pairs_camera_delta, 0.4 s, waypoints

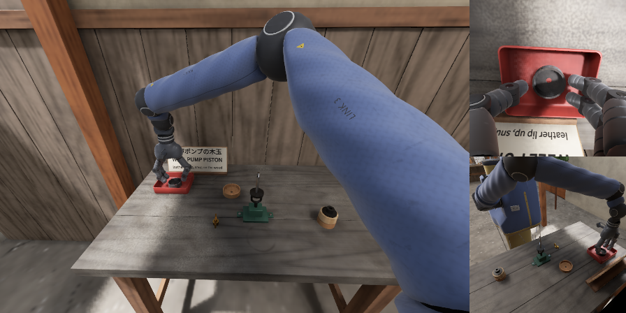R -272 94 755, 0 87 49, -100 -2 3, 61, tips 0 -42 176, 15 41 178, -15 41 178. Camera 494, 0 -88 -48

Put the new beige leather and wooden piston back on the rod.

position x=+36 y=-60 z=-49 rotation rx=-0.1 ry=+0.0 rz=+0.0 grip=+6 thumb thumb_x=+0 thumb_y=-3 thumb_z=+0 index index_x=+0 index_y=+3 index_z=+0 middle middle_x=+0 middle_y=+3 middle_z=+0
